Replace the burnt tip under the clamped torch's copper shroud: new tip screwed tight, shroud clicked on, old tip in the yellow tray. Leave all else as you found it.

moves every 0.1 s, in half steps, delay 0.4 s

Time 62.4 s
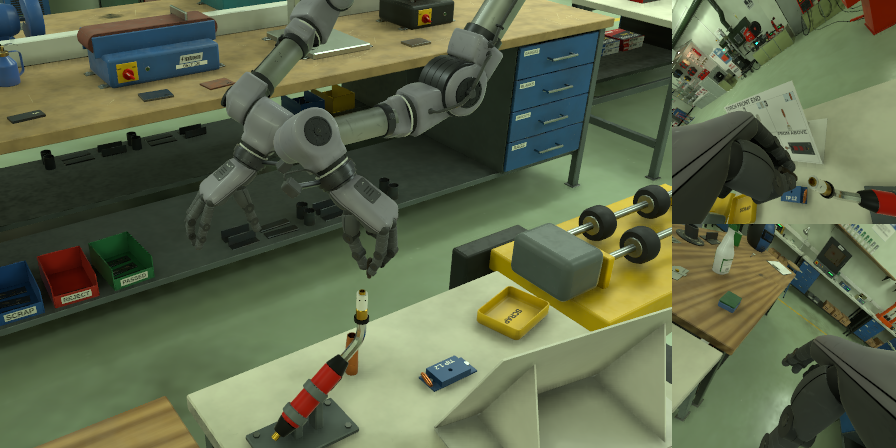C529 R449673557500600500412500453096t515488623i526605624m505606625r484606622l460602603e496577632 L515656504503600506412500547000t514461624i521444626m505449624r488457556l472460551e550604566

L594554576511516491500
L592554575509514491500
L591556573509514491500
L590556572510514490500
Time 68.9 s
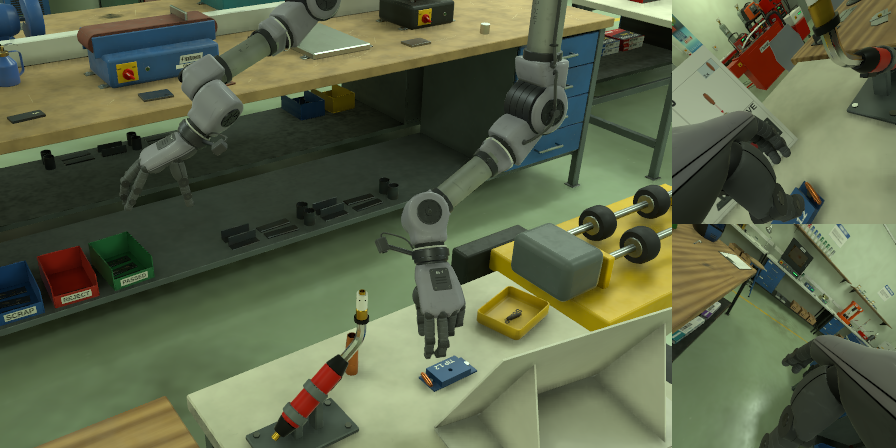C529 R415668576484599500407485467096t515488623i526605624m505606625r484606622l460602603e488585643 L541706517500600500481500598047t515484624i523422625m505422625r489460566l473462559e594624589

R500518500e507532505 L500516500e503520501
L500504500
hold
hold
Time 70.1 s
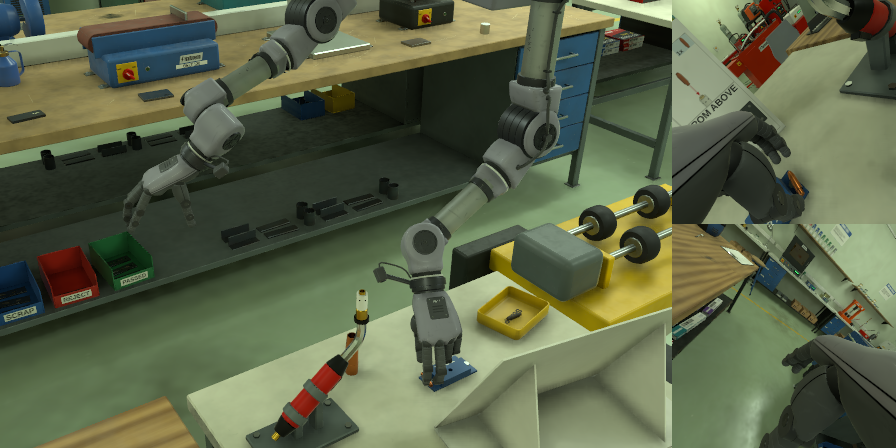C529 R414678576484599500407485467096t515488623i526605624m505606625r484606622l460602603e488595643 L541721517502600498481503598047t515484624i523422625m505422625r489460566l473462559e591634588

hold
hold
hold
L499500498t500498500i500502500m500501500
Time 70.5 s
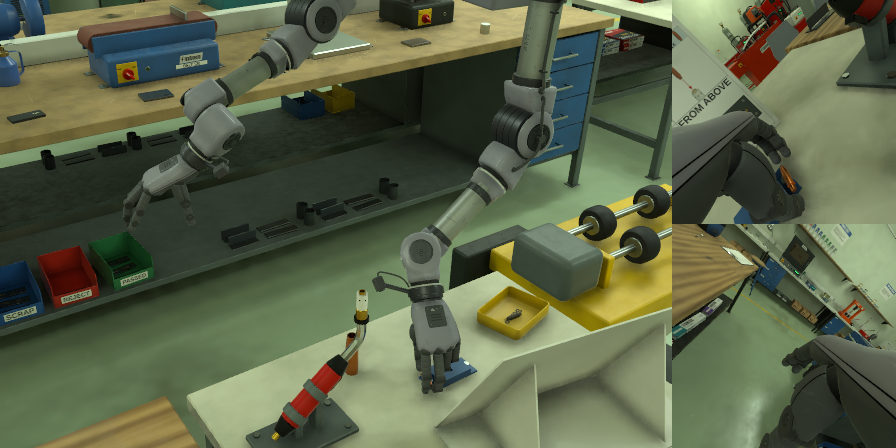C529 R414678576484599500407485467096t515488623i526605624m505606625r484606622l460602603e488595643 L541725517502600496481504598047t515484624i523422625m505422625r489460566l473462559e589633587

L499500498500498500500t500495500i500505500m500505500
hold
L498500501500502500500t500495500i500505500m500505500
Lt500496500i500504500m500505500
Li500501500m500501500
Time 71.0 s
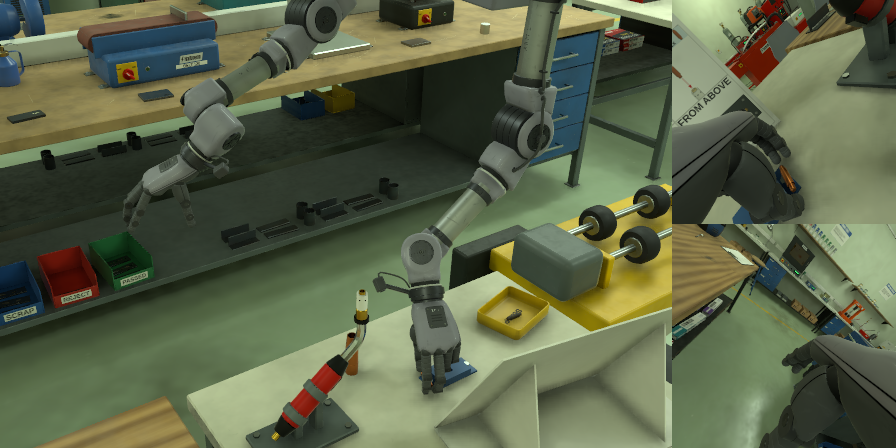C529 R415678576485599500407485467096t515488623i526605624m505606625r484606622l460602603e488595643 L541725517501600496481504598044t515483624i523424625m505423625r489460566l473462559e589633587

Lt501493498i500504499m500503499r500500497l500500498
Lt501492498m500503499
L502498499i500504500m500505499r500500497l500500497
L502496499i500502500m500506499r500500497
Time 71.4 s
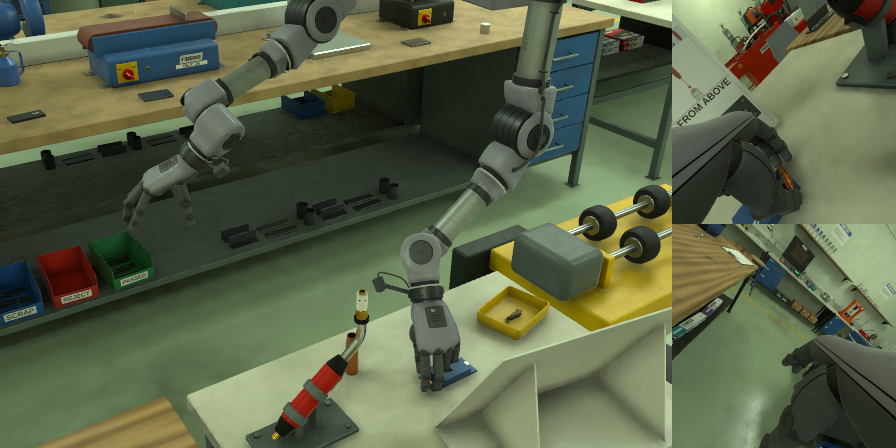C529 R415678576485599500407485467096t515488623i526605624m505606625r484606622l460602603e488595643 L541725517501600496482504598034t515478625i523429625m505429625r489460566l473462559e589633587

L500494500l500500498
Lm500507498r500500497l500500498
L500498500i500501500r500500497l500500498
hold
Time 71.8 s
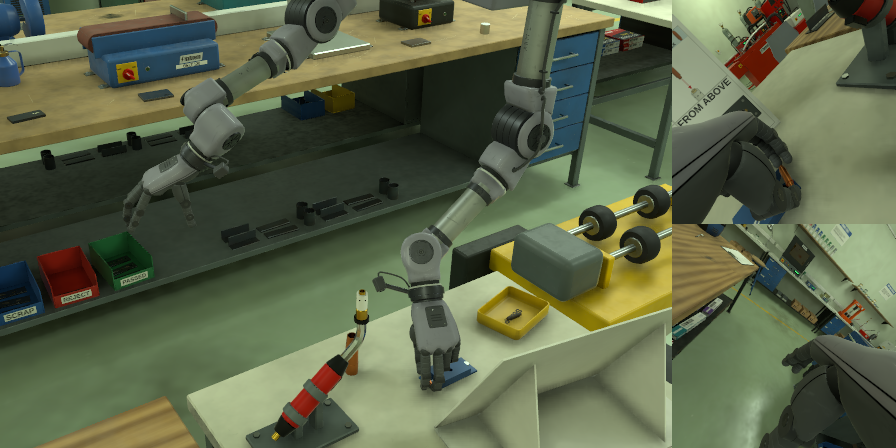C529 R414678576485599500407485467096t515488623i526605624m505606625r484606622l460602603e488595643 L541724517501600496482504598030t516475623i522433625m505428625r489460562l473462556e589633587

Lt499494499r500499497l500499498
hold
L498500501500498500500
L490500503500494500500m500505499r500499499l500499498
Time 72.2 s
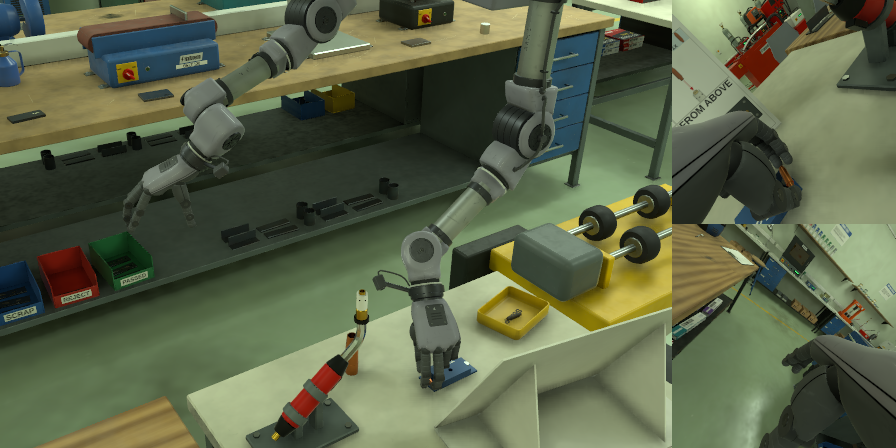C529 R414678576485599500407485467096t515488623i526605624m505606625r484606622l460602603e488595643 L541724517501600496482504598029t516475624i522434625m505429625r489460559l473462554e590634587

L481500506500488500500t500495500l500499499
L473500508500480500500t500496500i500499500r500499501
L467500511500476500500t500497500m500505499l500500501
L466502512500476500500t500498500i500498501m500504499r500501502l500500502
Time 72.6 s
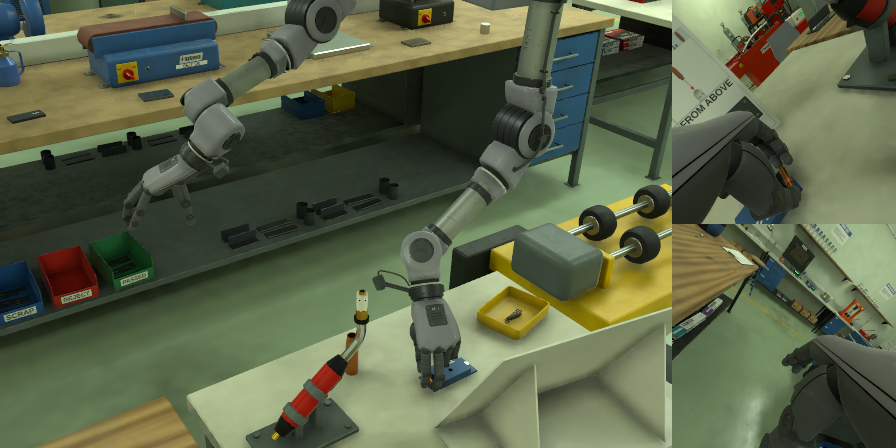C529 R415678576485599500407485467096t515488623i526605624m505606625r484606622l460602603e488595643 L541724517501600496480504598029t515476624i522434625m505429625r488459557l473461553e589633587

L469506510500478500500t500499500m500503499r500501503l500501503
L477508508502482499500r500501503
L485508506501488497500r500501503l500501502
L492506502i500499499r500501503l500501502
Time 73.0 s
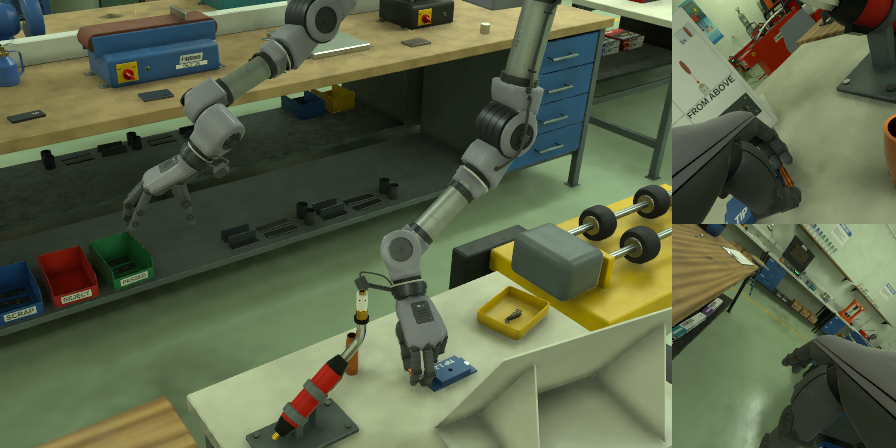C529 R414678576484599500407485467096t515488623i526605624m505606625r484606622l460602603e488595643 L534724520502600496464504593031t515476624i522433625m505429626r488458558l472461552e578632586

Lt502499500
L501506502i500499500m500502500r500500502l500500502
hold
Lt503496499i500501500m500504499
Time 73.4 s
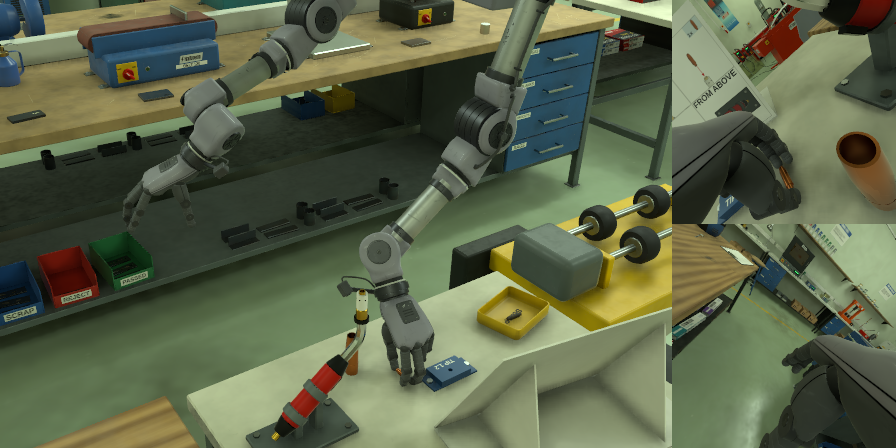C529 R414678575484599500407485467096t515488623i526605624m505606625r484606622l460602603e488595643 L530725521503600497455504589032t513477624i522432626m505429625r489459561l473462555e570630584

Lr500500499l500500499
Lt502498500m500503499l500500499
L501502502498498501500t501500500i500499500m500501500r500500499
Lt500501500m500499500r500500501l500500501
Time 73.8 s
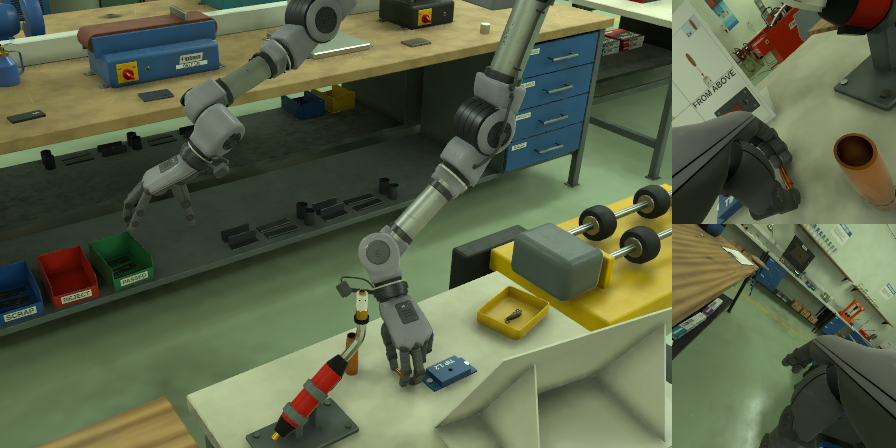C529 R415678575485599500407485467096t515488623i526605624m505606625r484606622l460602603e488595643 L530725521503600497455504589032t513477624i522431625m505428626r489459563l473462557e570630584

Lt500501500i500498500m500499500
Lt500502501m500499500
L500500500500502500500i500498501m500499500
Lt500505501i500496501m500497500
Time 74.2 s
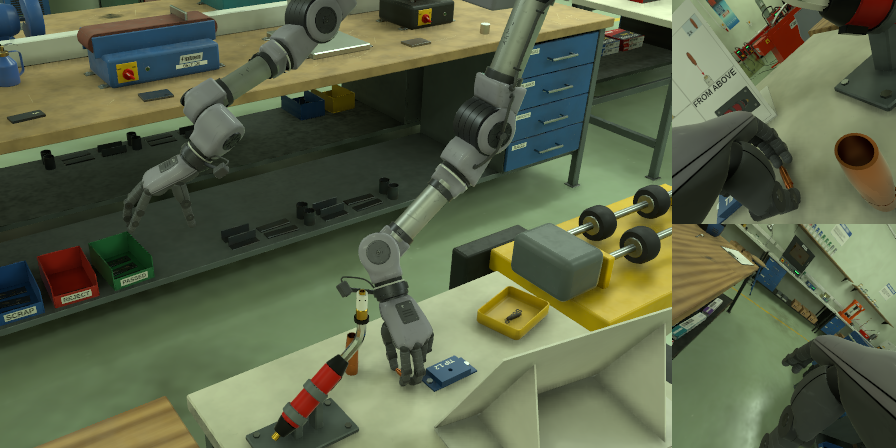C529 R415678575485599500407485467096t515488623i526605624m505606625r484606622l460602603e488595643 L530725521503600497454504589032t513477624i522431625m505428626r489459562l473462556e570630584

L501494502t501509500i501492500m500494499r500500501
L501484502t501510500m500496500r500500502l500500501
L501474502t501505500m500498500l500501502
L500466500500502500500t501500500i500499500
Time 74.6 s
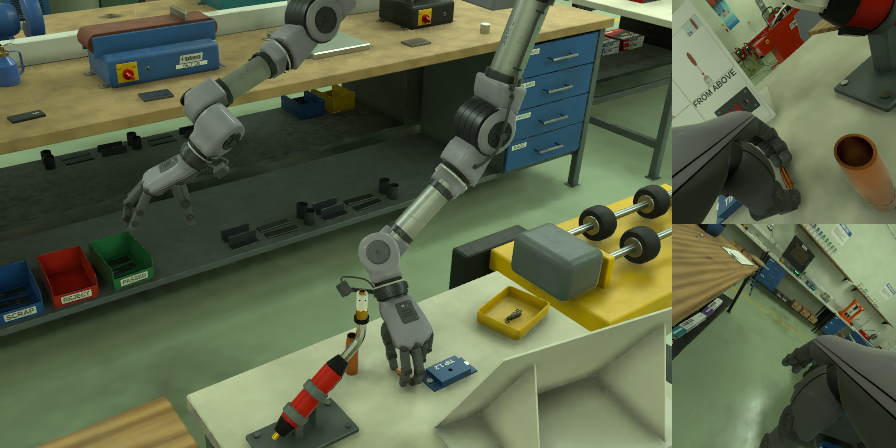C529 R414678575485599500407485467096t515488623i526605624m505606625r484606622l460602603e488595643 L530725521502600497455504589036t513478624i523429626m505426626r489459563l473462557e570630584

L499456498503506501500
L500450500503510501500
L502452499501512502500m500500499r500501501
L500460500504512503500
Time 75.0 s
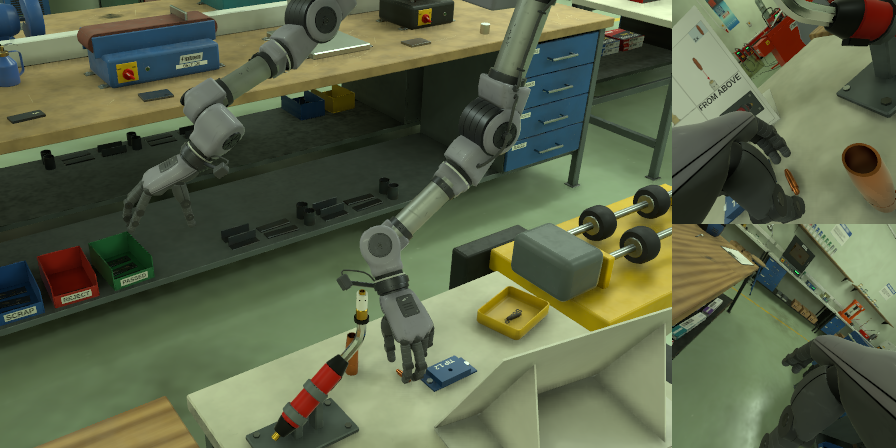C529 R414678575485599500407485467096t515488623i526605624m505606625r484606622l460602603e488595643 L530720521502600497456504590049t514486625i523422625m505422626r489459565l473463559e574632587

L502470499503514501500
L499480498503512501500
L500490500501508502500
hold
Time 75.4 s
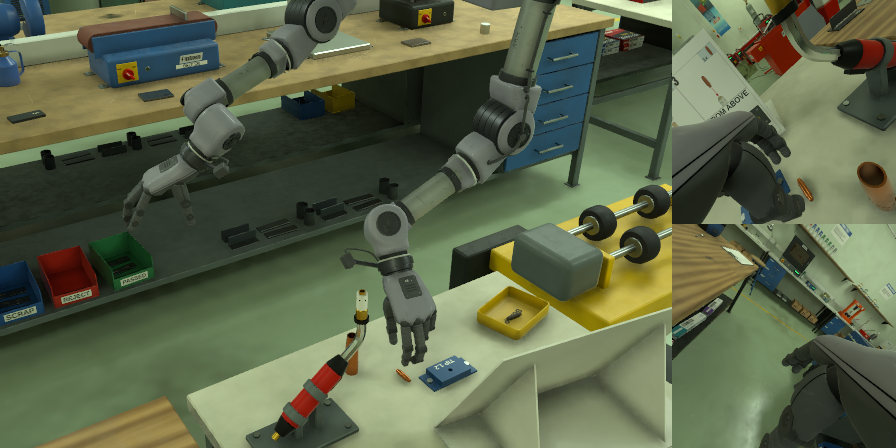C529 R415678576485599500407485467096t515488623i526605624m505606625r484606622l460602603e488595643 L530710521501600499463501593048t515485625i523422625m505422625r489460566l473463559e582633591

L500500500500500500500
hold
hold
Lt500503500i500496501m500505499
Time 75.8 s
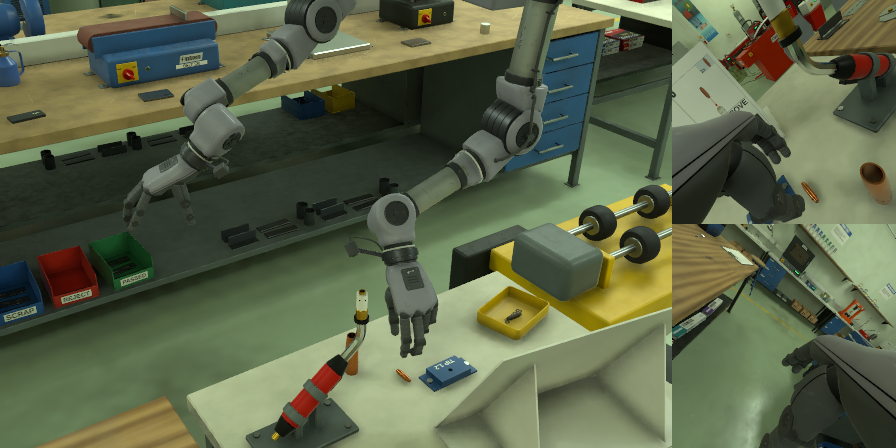C529 R414678576485599500407485467096t515488623i526605624m505606625r484606622l460602603e488595643 L530707521500600500469500595048t515485625i523422625m505422625r489460566l473463559e585633592

Lt500511501i501487502m500517489
Lt500520500i502479500m500530471
Lt500523498i502478498m500528456
Lt500517498m500515465
Lm500505479
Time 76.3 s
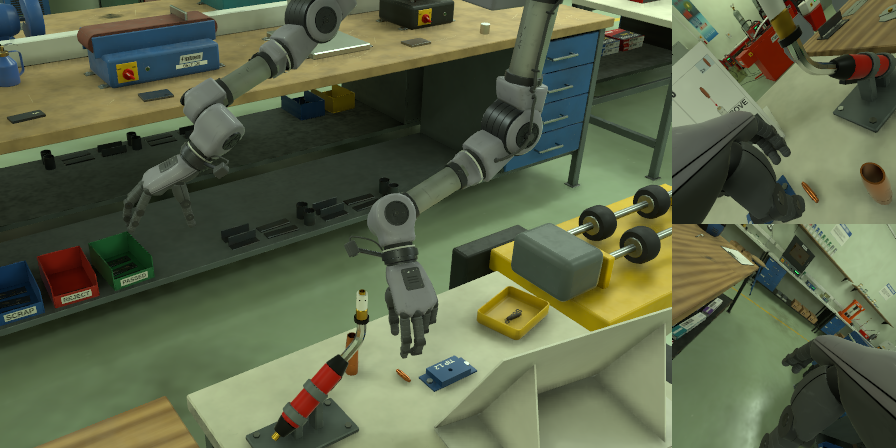C529 R414678576485599500407485467096t515488623i526605624m505606625r484606622l460602603e488595643 L530707521500600500469500595050t515488625i524417627m505429622r489460566l473463559e585633592

Lm500501492
Lt501501500
hold
Lt501495501i500503501
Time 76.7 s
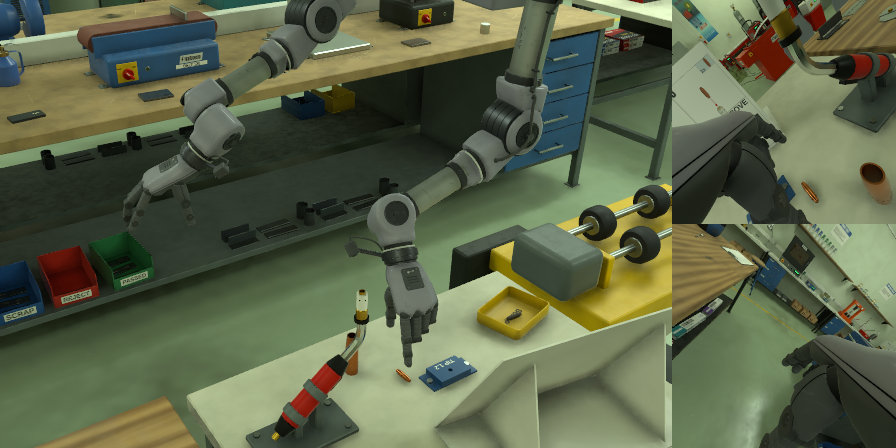C529 R415678576485599500407485467096t515488623i526605624m505606625r484606622l460602603e488595643 L530707521500600500469500595070t514511623i526396625m505456580r489460566l473463559e585633592

L502500499500508500500t500491501i499506501
L502502499500520500500t500489501i499509501
L504504500500536500500t500488501i499510500
L504506500500548500500i499510498
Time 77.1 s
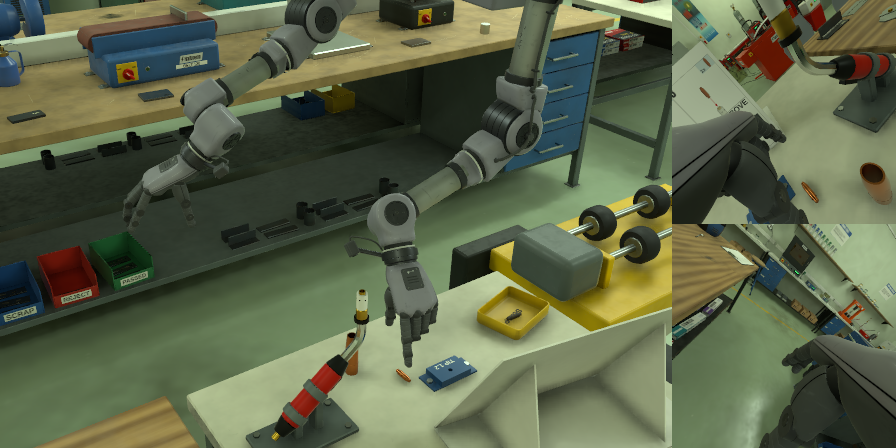C529 R415678576485599500407485467096t515488623i526605624m505606625r484606622l460602603e488595643 L530707521500600500469500595071t515512623i526396625m505456574r489460566l473463559e585633592

L507512501500560500500i499510494
L509522500500572500500t499499496i499510489
L511528499501570502500t500495492i500510486
L506528499501562502500t500492488i499509490
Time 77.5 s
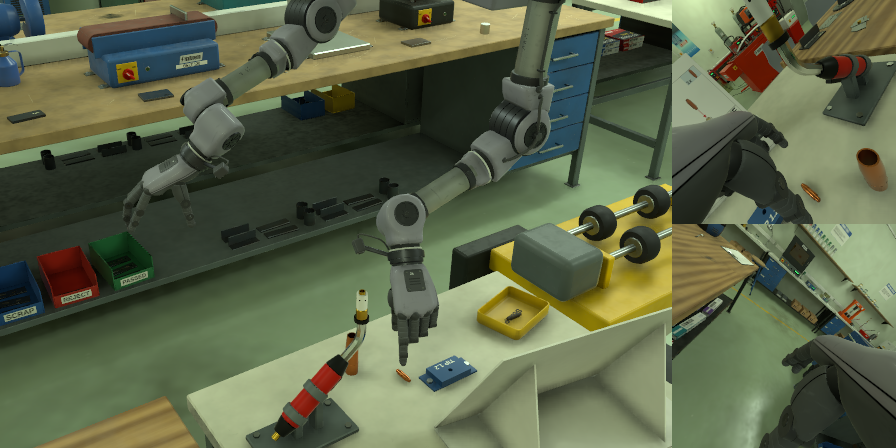C529 R415678576485599500407485467096t515488623i526605624m505606625r484606622l460602603e488595643 L531708521500600500493500600049t516497626i525409625m505456574r489460566l473463559e591634593

L504528498501548502500t500490486i499509495
L502526499500532500500t500490490i499510498
L502526499500518500500t500490495i499511500
L500522500501508502500t500490499i499505500
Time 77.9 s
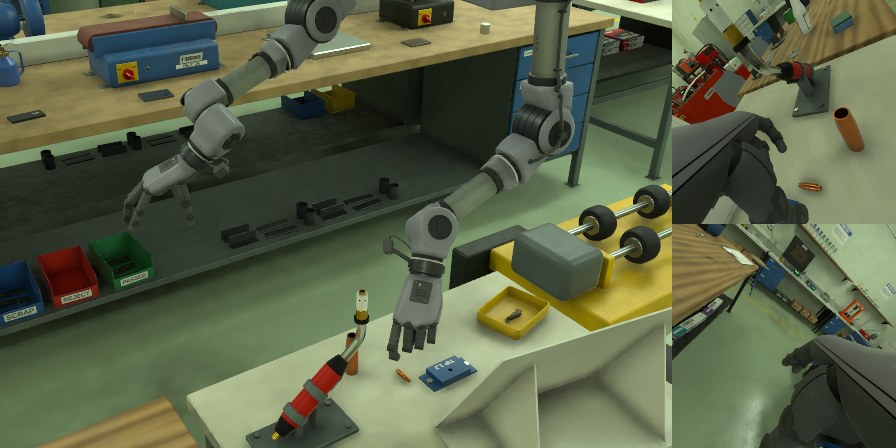C529 R415678575485599500407485467096t515488623i526605624m505606625r484606622l460602603e488595643 L532713521501600500543500590036t516491618i524423611m505456574r489460566l473463559e601633590

L500514500t500495500i500504500
L498506501
Lt500499500
Lt500498500
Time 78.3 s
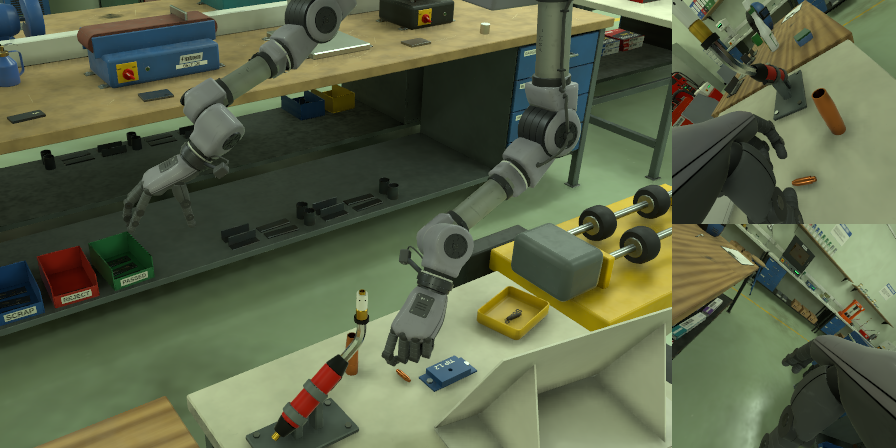C529 R414678576484599500407485467096t515488623i526605624m505606625r484606622l460602603e488595643 L533718521500600500557500582020t516480609i523434610m505456574r489460566l473463559e602633588

Lt500497500
L502504499t500500499
L500518500t500496498i499504498m500500499r500499499l500500499
L500530500t500499500i500501500m500500499r500499500l500499500
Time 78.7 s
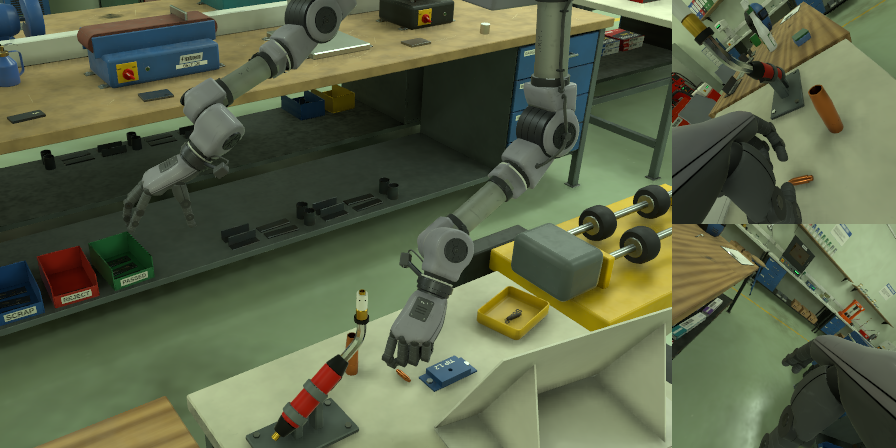C529 R414678576484599500407485467096t515488623i526605624m505606625r484606622l460602603e488595643 L532719521500600501558500582014t516475609i522436610m505456574r489460566l473463559e601633587

L500532500t500498500i500501500
L500530500i500498501m500500501l500500501
L500524500500502500500t500499500m500500501
L498518501r500501500
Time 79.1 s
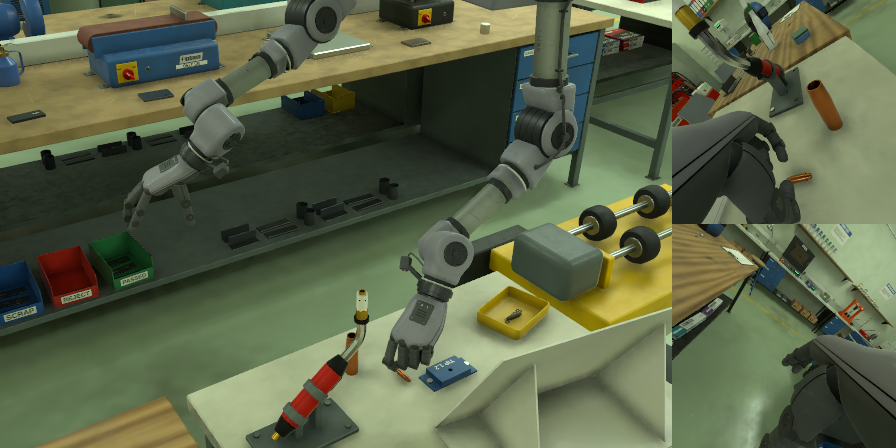C529 R415678575485599500407485467096t515488623i526605624m505606625r484606622l460602603e488595643 L533722521500600501557500582011t516473608i522438609m505456574r489460566l473463559e600633587

L500512500
L500510500
L500506500
hold
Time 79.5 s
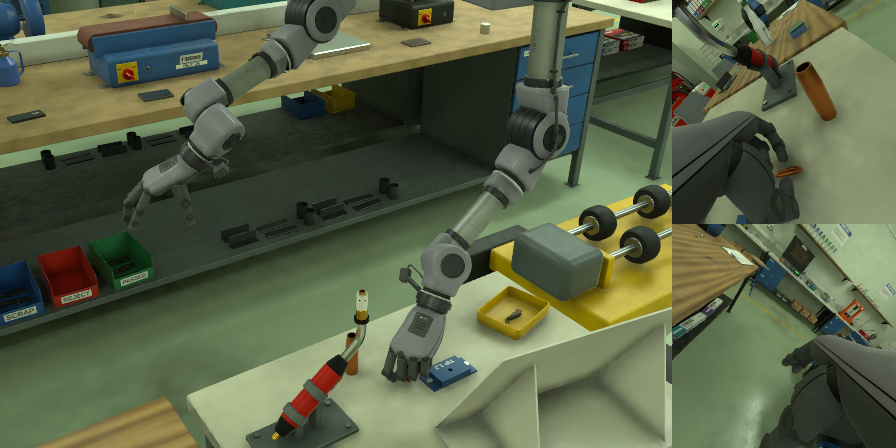C529 R415678576484599500407485467096t515488623i526605624m505606625r484606622l460602603e488595643 L532729521500600501558500581010t516471608i522437609m505456574r489460566l473462560e595633584

hold
L502502499i500499500
L502504499
Li500499501
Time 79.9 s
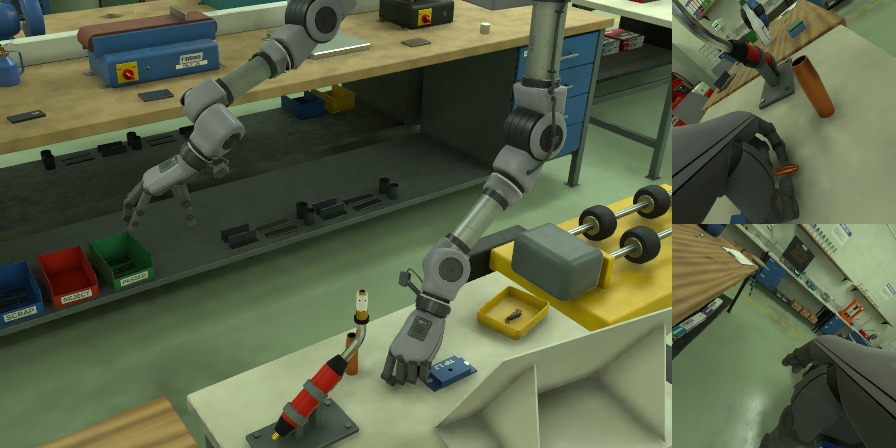C529 R415678575485599500407485467096t515488623i526605624m505606625r484606622l460602603e488595643 L532730521500600501558500581010t516471608i522437609m505456574r489460566l473462560e594633584

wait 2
Lt500497501i500502501
L501502502499498498500t500495501i500504501
hold
L501504502500500500500t500497500i500505500
Lt500498500i500505500
Lt500498500i500505500
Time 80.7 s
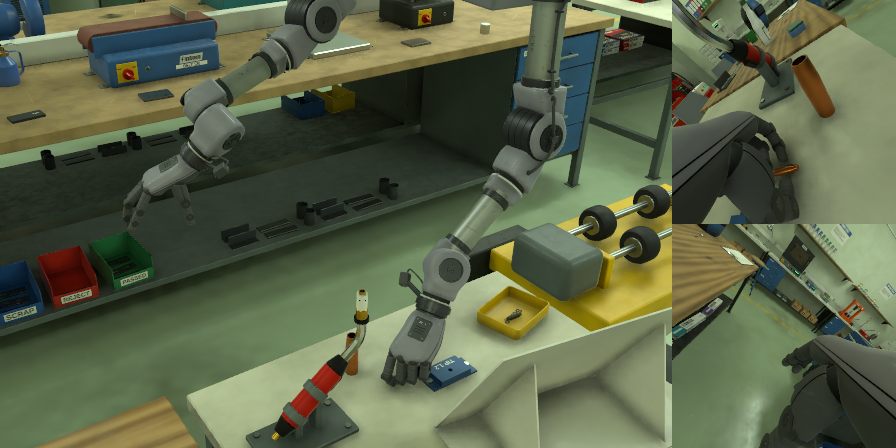C529 R414678575484599500407485467096t515488623i526605624m505606625r484606622l460602603e488595643 L532730521500600500558500581008t516470608i522438609m505456574r489460566l473462560e594633584

Lt500498500i500504500
Lt500499499i500502499
Lt501492496i499507495m500500497r500499498l500500498
Lt502486493i499513491r500500497
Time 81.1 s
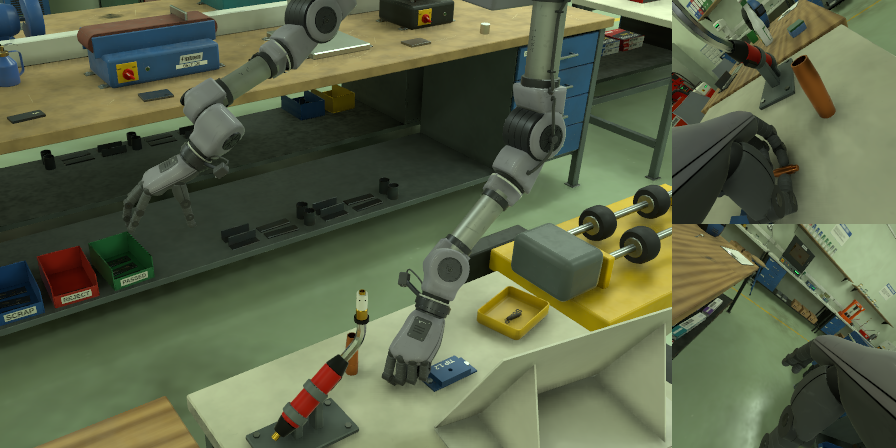C529 R414678575484599500407485467096t515488623i526605624m505606625r484606622l460602603e488595643 L532730520500600500558500582001t516466608i522444609m505456574r489460566l473462560e594633584

L503496501t502484492i499514491m500500497r500500497l500500497
L501490502i499515491m500500497r500500497
L500486500t503485493m500500497r500500497l500500498
L500484500t504485493m500500497r500500497l500500498
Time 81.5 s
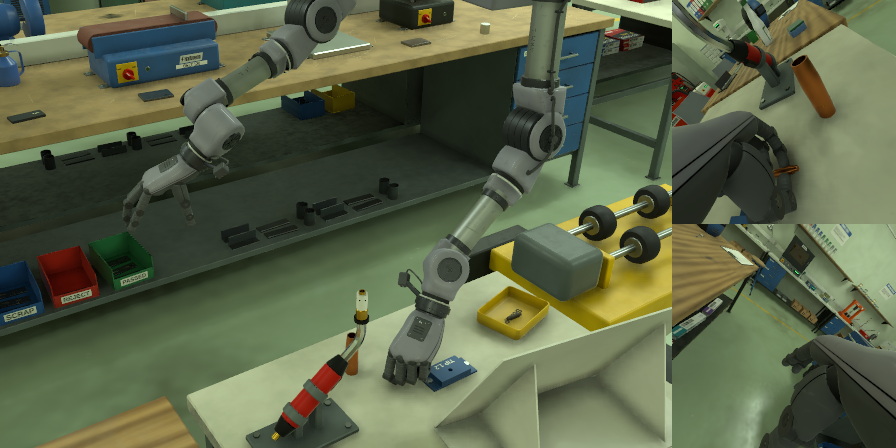C529 R414678575484599500407485467096t515488623i526605624m505606625r484606622l460602603e488595643 L532730521500600500558500582000t516465607i522446608m505456573r489460565l473462559e594633584

L502480499i499515490m500500497r500500497l500500498
L500480500t505484492i499516489m500500497r500499497l500500498
L499478498
L500480500m500500497r500499498l500499498
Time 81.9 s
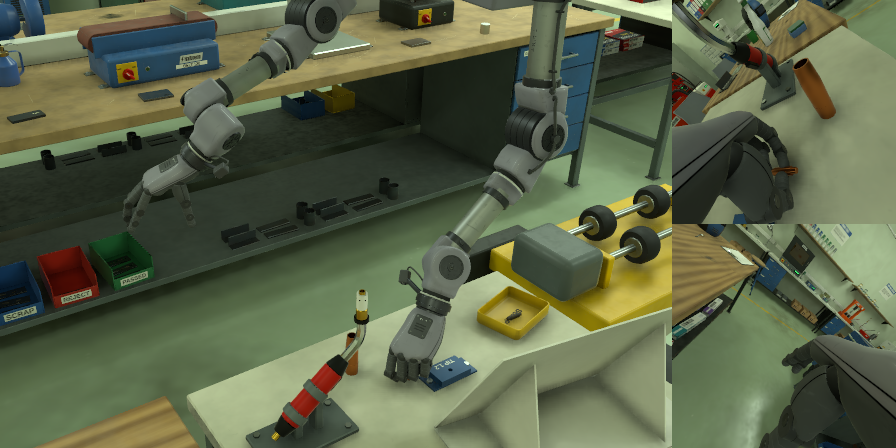C529 R414678576485599500407485467096t515488623i526605624m505606625r484606622l460602603e488595643 L532728521500600500558500582000t514463607i521447609m505456569r489460561l473462556e596633585

L500488500
hold
Lm500499498r500499499l500499498
L500500500
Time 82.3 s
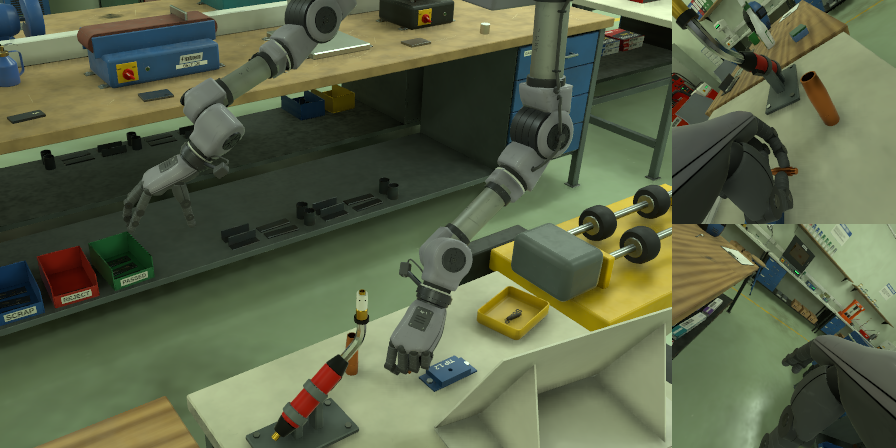C529 R414678576485599500407485467096t515488623i526605624m505606625r484606622l460602603e488595643 L532724521500600500558500582000t513463607i521447609m505456566r488459558l473462554e598633586

L500496500497500499500
L499480503491500496500
L497460504482500492500
L496438502472498486500
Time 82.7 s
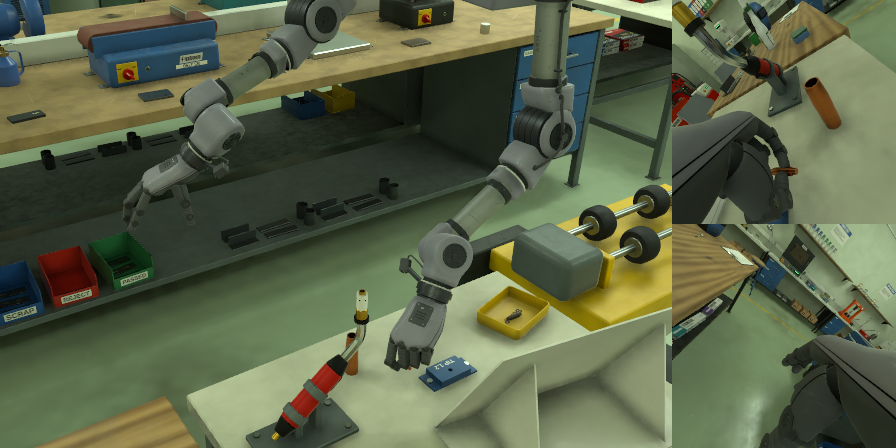C529 R414678576484599500407485467096t515488623i526605624m505606625r484606622l460602603e488595643 L532722521500600500558500582000t513463607i521447609m505456563r488458557l473461552e599633587

L492420502461498483500
L488402500451496477500
L484392495446496473500
L477388488443496472500
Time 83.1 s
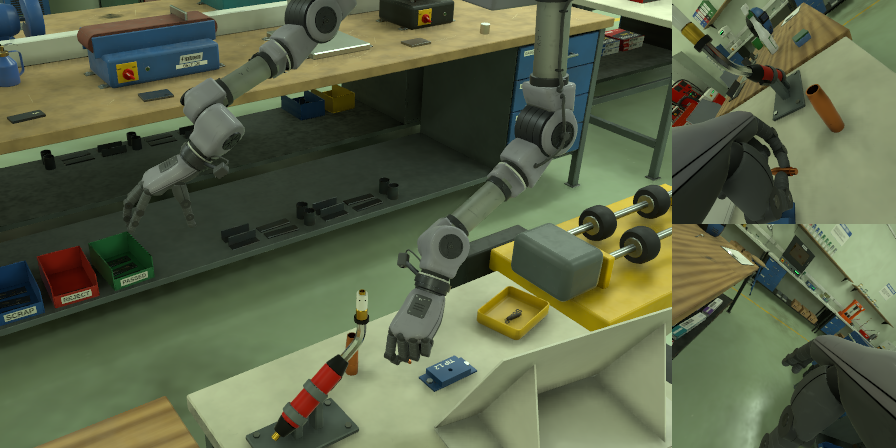C529 R415678576485599500407485467096t515488623i526605624m505606625r484606622l460602603e488595643 L532716521505599490558505581000t513463607i521447609m505455562r488458556l472461551e601633591

L471388481441496471500t507484492i499517488r500499499l500499500
L468394474440494469500
L462398468440494469500
L457408460441494468500
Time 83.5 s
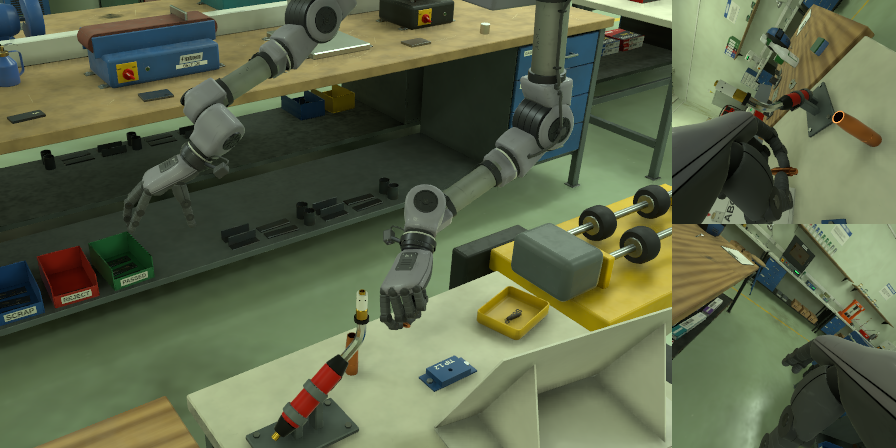C529 R414678576485599500407485467096t515488623i526605624m505606625r484606622l460602603e488595643 L530693519523587456559524577000t513463607i521447609m505455562r488458556l472461551e599634600

L453416453443492467500
L451432449447492470500
L452452451452492472500
L465484462465492478500
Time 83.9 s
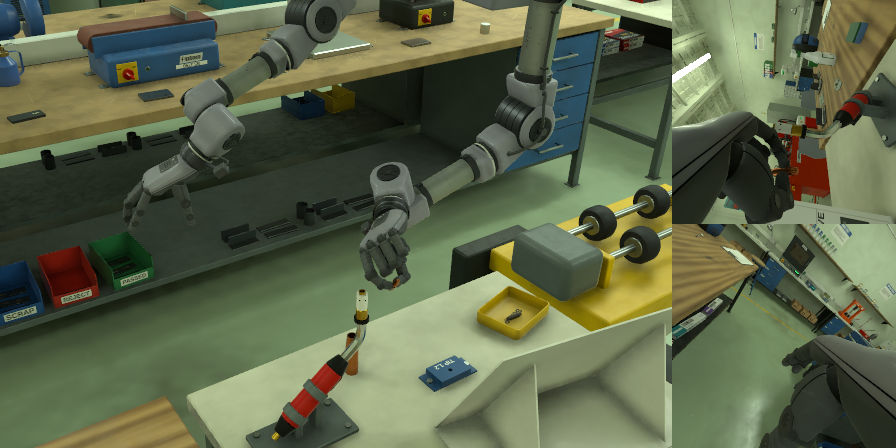C529 R414678576484599500407485467096t515488623i526605624m505606625r484606622l460602603e488595643 L524669512541552425563543565000t514463607i521447609m505455562r488457555l472460551e588634597

L478508476478492485500
L490520490489496492500
L498520496
L502514499502500499500
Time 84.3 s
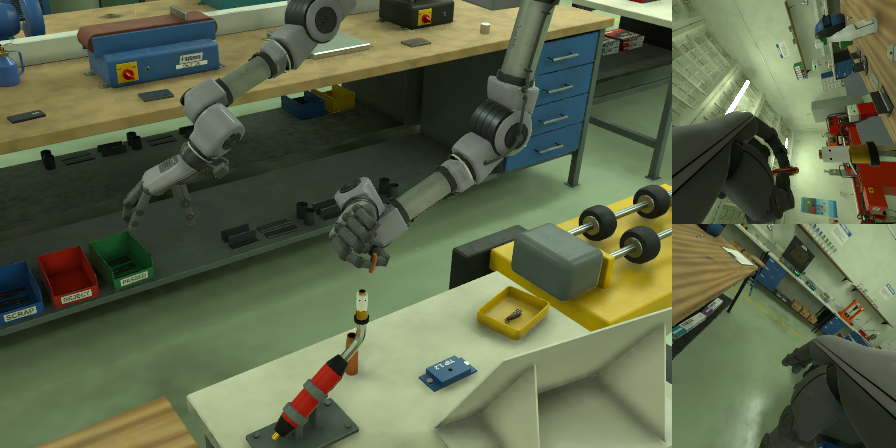C529 R414678575484599500407485467096t515488623i526605624m505606625r484606622l460602603e488595643 L514654501554510416570550551000t515463607i521447609m505455562r488457555l472460551e573631583

hold
hold
hold
L500506500510492497500
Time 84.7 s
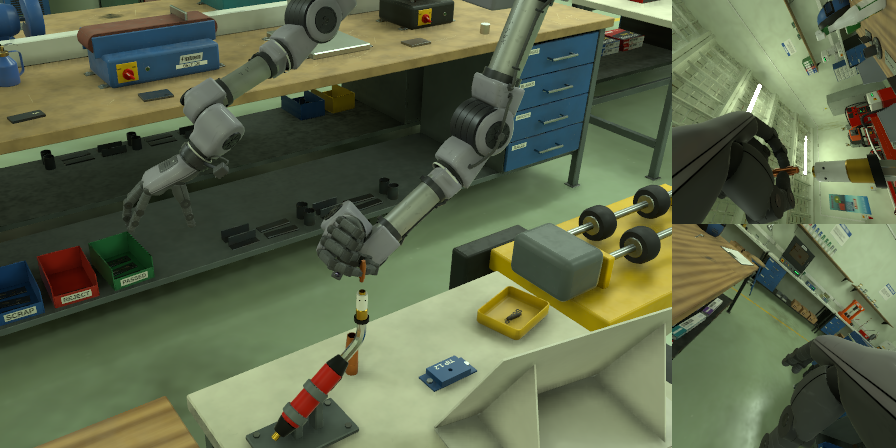C529 R415678575484599500407485467096t515488623i526605624m505606625r484606622l460602603e488595643 L512658499556501417571550549000t515463607i521447609m505455562r488457555l472460551e567629579

L498510501519486497500
L496508500520484496500
L498508501520486496500
L498506501516488496500
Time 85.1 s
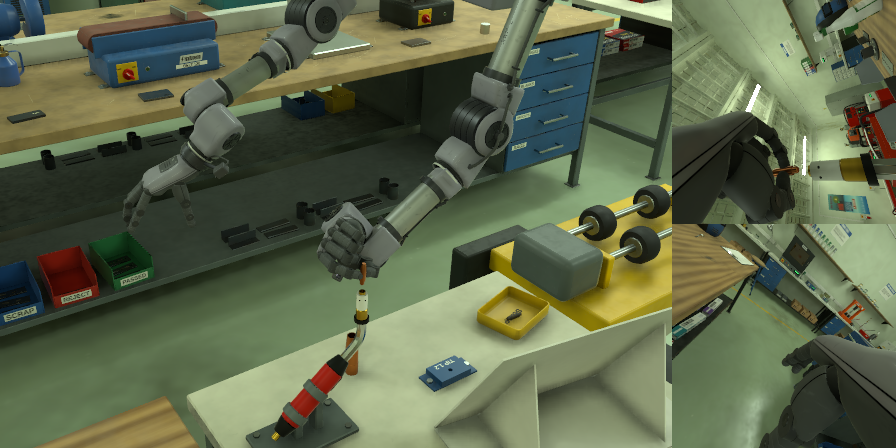C529 R415678576485599500407485467096t515488623i526605624m505606625r484606622l460602603e488595643 L513659498558503419571548552000t515463607i521447609m505455562r488457555l472460551e567628579

L498504501510492497500
L500506500506496499500
L500508500
L500508500
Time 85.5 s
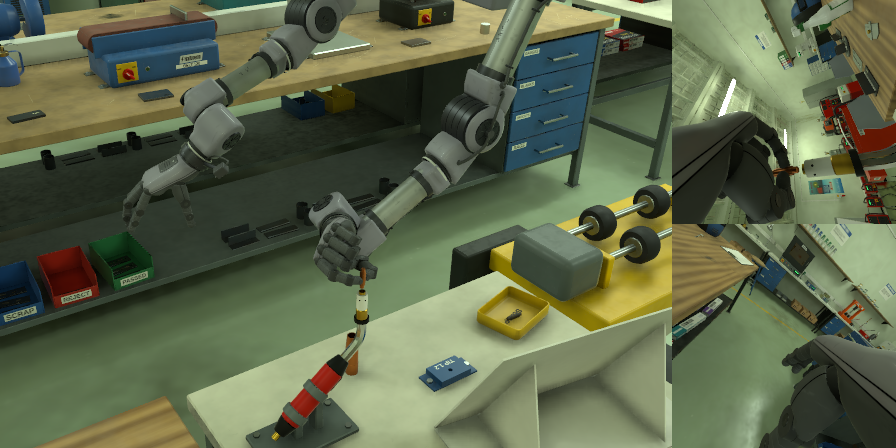C529 R415678576485599500407485467096t515488623i526605624m505606625r484606622l460602603e488595643 L512661499567512426566537566000t515463607i521447609m505455562r488457555l472460551e562627580

L500506500
L500504500500510500500
L501504502500522500500
L504504503500536500500
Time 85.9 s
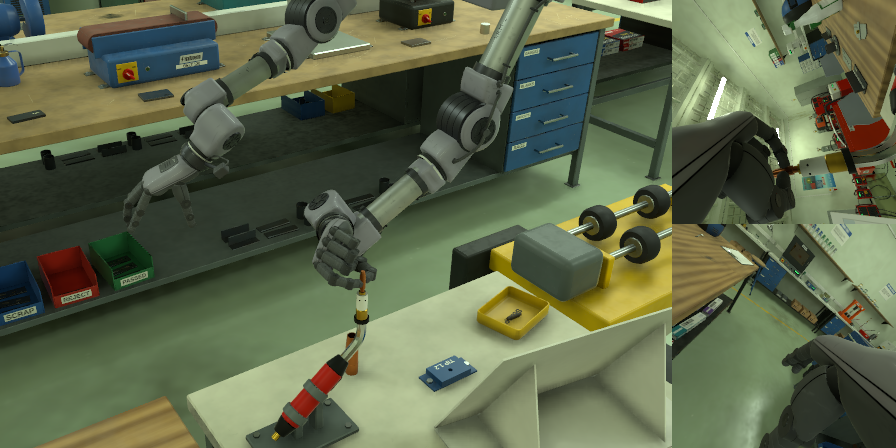C529 R415678575485599500407485467096t515488623i526605624m505606625r484606622l460602603e488595643 L512662499568514428565535568000t515463608i521447609m505455562r488457555l472460551e561626580

L504504503500548500500
L504504503498556501500
L504504503498556501500
L504504503499544498500
